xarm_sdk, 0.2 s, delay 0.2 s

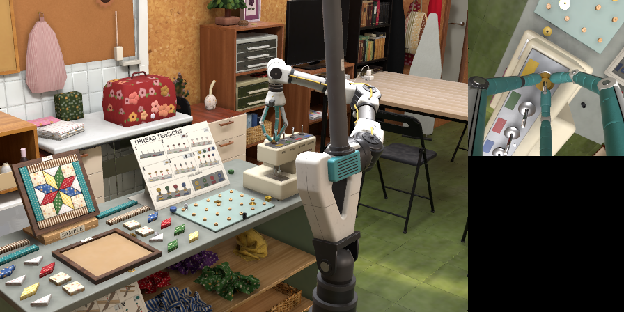R 596 -380 1012, 0 0 -100, 100 0 0, 16, tips 0 -14 198, 12 6 198, -13 7 199. Base. Camera -893 1388 1717, 66 -68 -32, -71 -70 1
arm.set_servo_cartesian([595.7, -380.3, 1011.8, 179.9, -0.1, 90.1])
arm.set_gripper_position(79)
arm.move_thumb(0.0, -14.3, 197.7)
arm.move_index(12.4, 6.2, 198.4)
arm.move_middle(-13.4, 7.5, 198.6)
base.move(0.0, 0.0, 0.0)

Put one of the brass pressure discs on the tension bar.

arm.set_servo_cartesian([596.2, -380.8, 1010.3, 180.1, -0.2, 90.1])
arm.set_gripper_position(162)
arm.move_thumb(0.0, -24.6, 199.7)
arm.move_index(21.3, 12.1, 199.4)
arm.move_middle(-21.5, 12.3, 199.6)
base.move(0.0, -0.1, 0.0)
